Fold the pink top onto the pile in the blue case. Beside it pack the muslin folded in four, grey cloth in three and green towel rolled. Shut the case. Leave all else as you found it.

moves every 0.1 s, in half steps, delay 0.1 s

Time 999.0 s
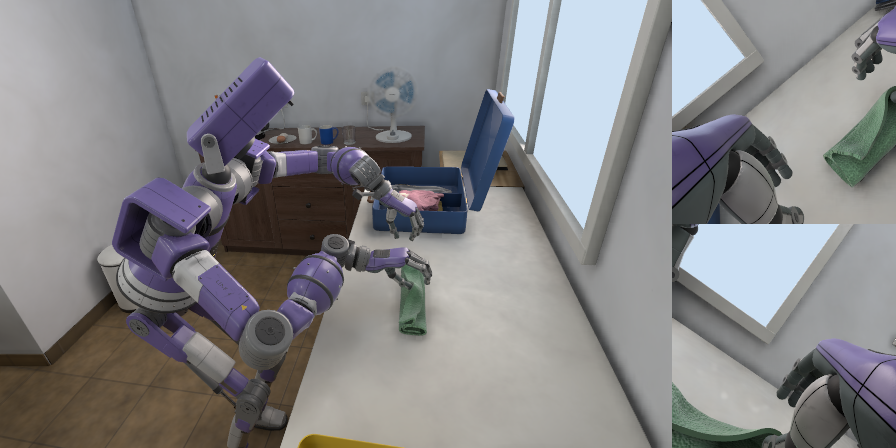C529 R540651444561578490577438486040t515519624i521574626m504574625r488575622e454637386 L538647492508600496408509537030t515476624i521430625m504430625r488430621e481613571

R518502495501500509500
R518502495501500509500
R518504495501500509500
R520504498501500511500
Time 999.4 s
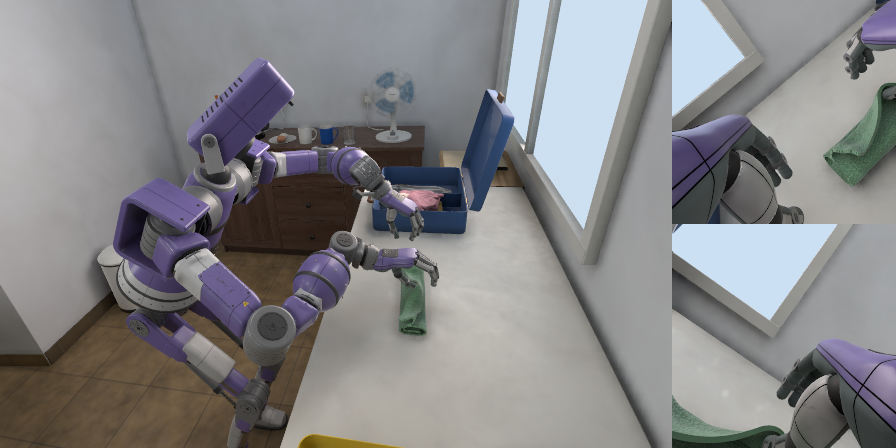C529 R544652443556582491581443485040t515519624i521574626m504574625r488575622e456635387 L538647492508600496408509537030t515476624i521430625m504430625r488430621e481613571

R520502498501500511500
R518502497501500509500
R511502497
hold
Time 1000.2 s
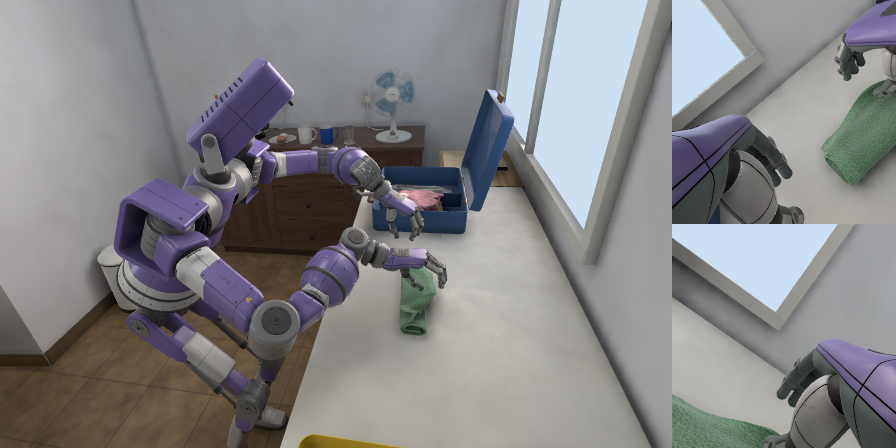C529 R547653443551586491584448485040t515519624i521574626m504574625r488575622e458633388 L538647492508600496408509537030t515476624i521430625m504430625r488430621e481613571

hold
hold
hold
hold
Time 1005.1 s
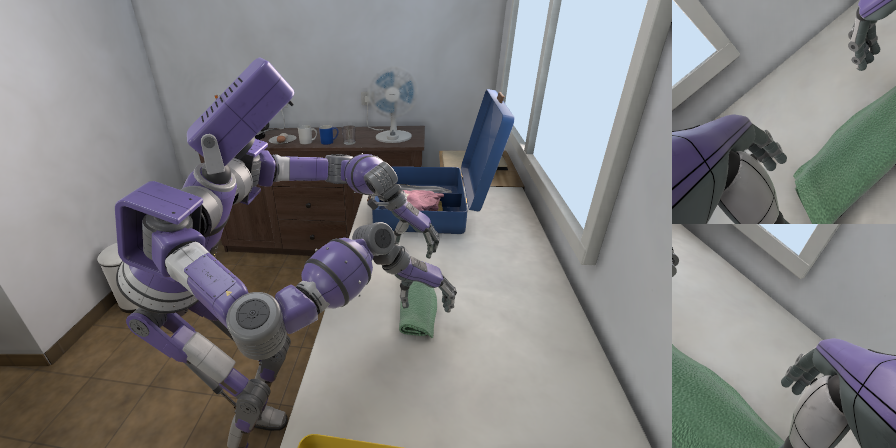C529 R540651423506600501600494496076t515501624i521593625m504592625r488592622e456617375 L542649474494600501406494534076t515499624i521408625m504408625r488407622e493615550

R494494500500498513500e508484502 L505502478501498504500
R494496500502498513500 L505502478501498504500
R494496498501498511500 L505500478501498504500
R494498500501498511500 L505502478503500505500
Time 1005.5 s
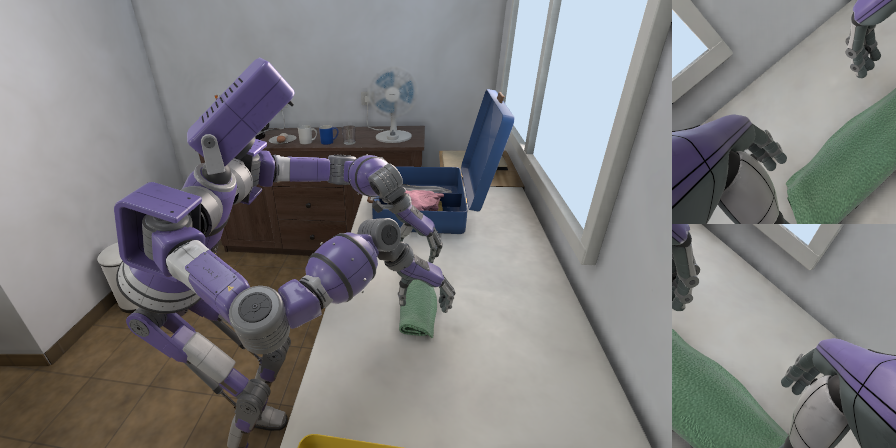C529 R538650423495600502600505498076t515501624i521593625m504592625r488592622e458614377 L543649469490599502406490533076t515499624i521408625m504408625r488407622e496614544

R494496500501498511500 L507502479
R496496501501498511500 L503502482501500503500
R498496499501498509500 L502502486501498503500
hold
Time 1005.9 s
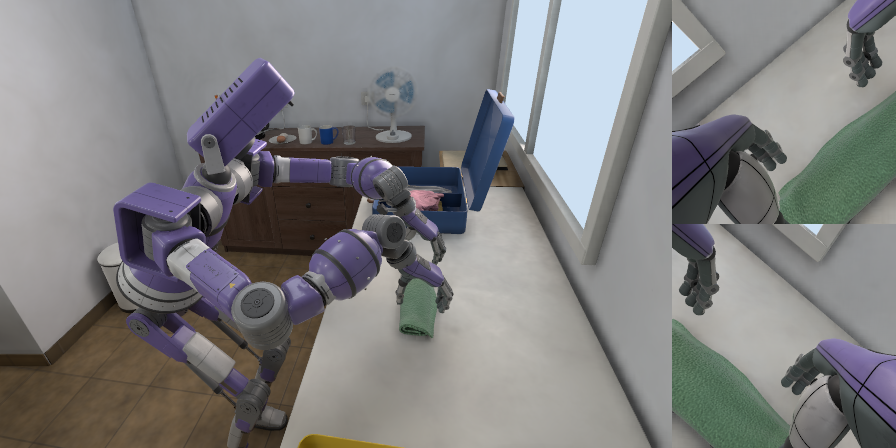C529 R537649423489599502599512499076t515501624i521593625m504592625r488592622e459613377 L543649465487599503406487533076t515499624i521408625m504408625r488407622e497613540

hold
hold
R494508505499502497500 L496506499497500497500
R489516507497504495500 L492512498495500494500
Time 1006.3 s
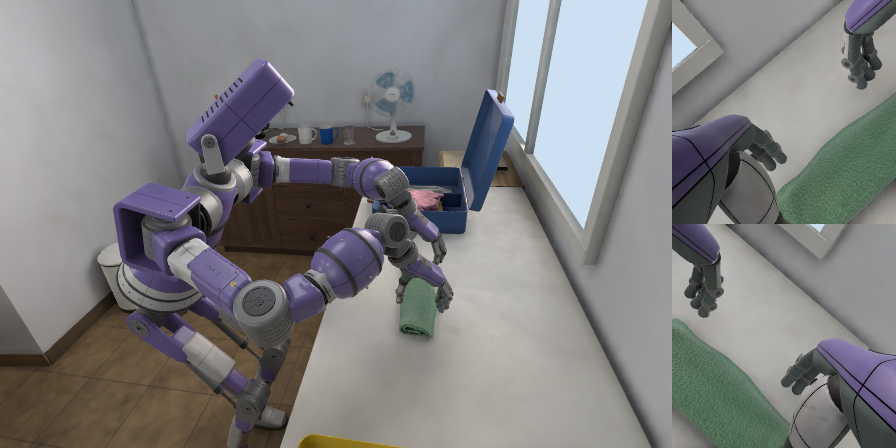C529 R537649423487599503599513499076t515501624i521593625m504592625r488592622e459613378 L544649464487599503406486532076t515499624i521408625m504408625r488407622e497614539

R488520505496502492500 L489516501497500491500
R489520503497500491500 L489518503499500491500
R489520503499500491500 L489518503499500491500
R489518503499500491500 L491518501499500491500
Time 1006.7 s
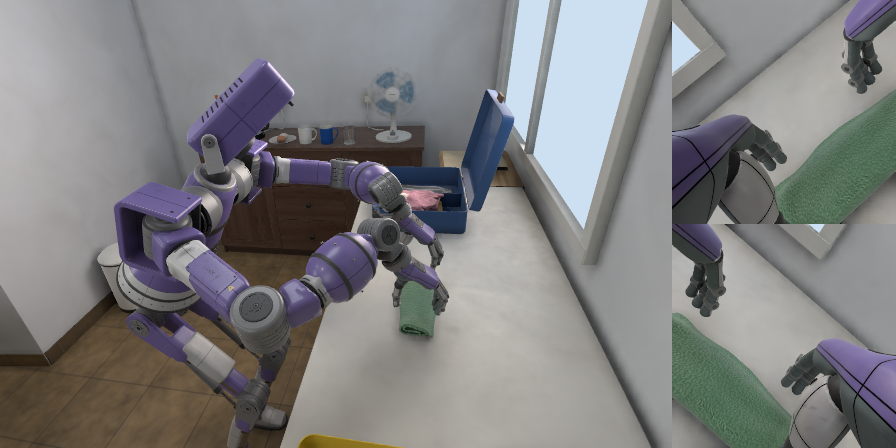C529 R535653424492600501600508498076t515501624i521593625m504592625r488592622e457615376 L542652464492600501406492532076t515499624i521408625m504408625r488407622e496616542

R493516502500500494500 L493518502
R495518503499500496500 L496518501499500496500
R497518501499500496500 L496518501499500496500
R498518499 L496518501499500496500
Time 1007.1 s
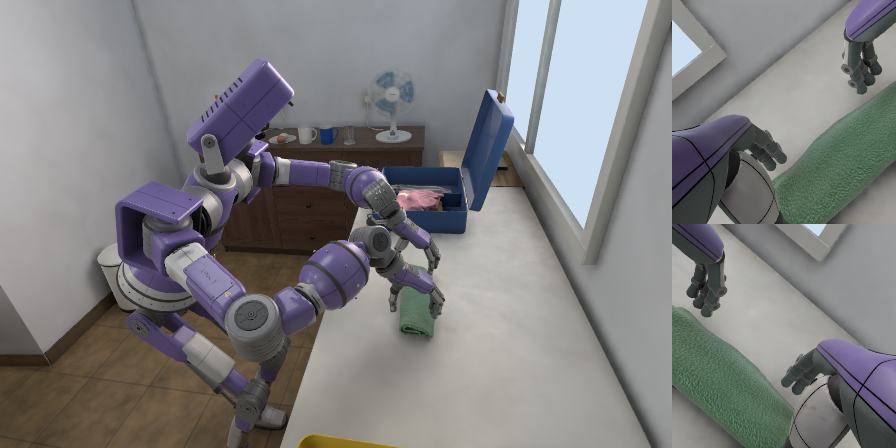C529 R533657425497600500600503498076t515501624i521593625m504592625r488592622e454619374 L541657465497600500405497532076t515499624i521408625m504408625r488407622e494619544

R498518499499500496500 L497516501499500496500
R497518501 L498518499
R496518501499500497500 L498518499499500497500
R497518501499500497500 L498518499499500497500
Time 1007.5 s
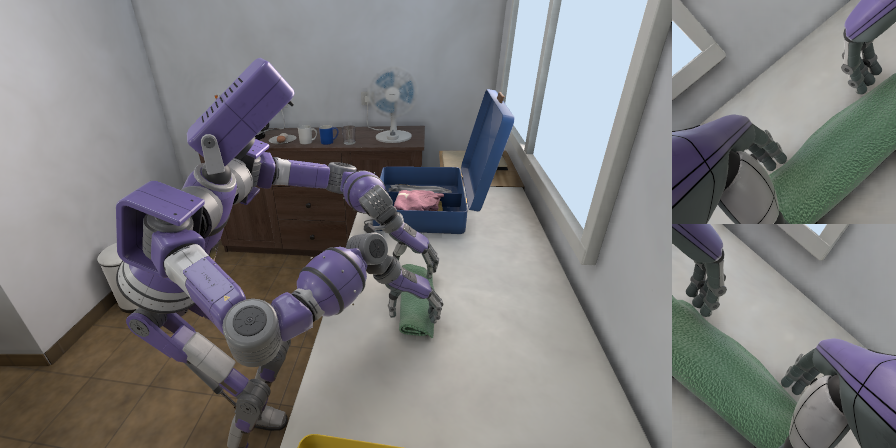C529 R533661425499600500600501498076t515501624i521593625m504592625r488592622e453621374 L540660465500600500405500532076t515499624i521408625m504408625r488407622e493621545

R498518499 L497518501
R497516501501500498500e495502496 L497516501501500498500
R498510499501500498500 L499510502
L500504500
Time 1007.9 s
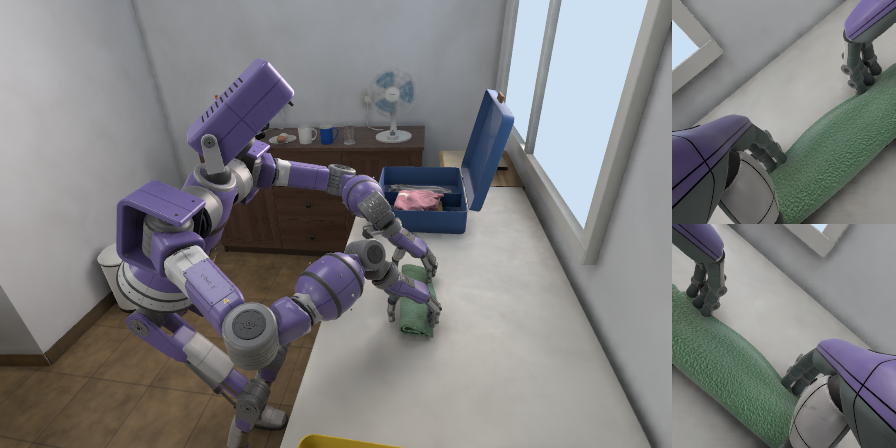C529 R532664425501600499600499498076t515501624i521593625m504592625r488592622e452622374 L540664465501600500405502532076t515499624i521408625m504408625r488407622e493623545

hold
hold
Rt500504500i500498500m500497500r500498500 Lt500498500i500503500m500503500r500503500
Rt500506500i500495500m500495500r500496500 Lt500496500i500505500m500505500r500505500
Rt500506500m500495500r500496500 Lt500496500i500505500m500505500r500505500
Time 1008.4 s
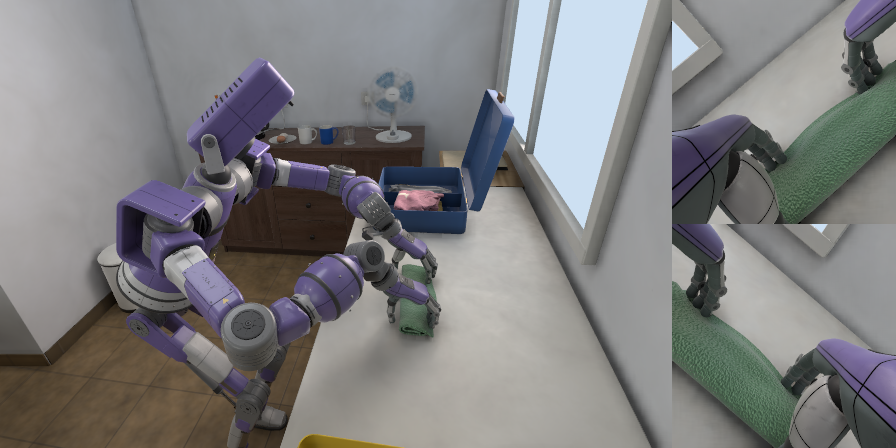C529 R532664425501600499600499498070t515505624i521590625m504590625r488590622e452622373 L540664465501600500405502532072t515497624i521410625m504410625r488410622e493623545

Rt500506500i500495500m500495500r500496500 Lt500496500i500505500m500505500r500505500
Rt500505500i500495500m500495500r500496500 Lt500496500i500505500m500505500r500505500
Rt500505500i500495500m500495500r500496500 Lt500496500i500505500m500505500r500505500
Rt500504500i500495500m500495500r500495500 Lt500496500i500505500m500505500r500505500
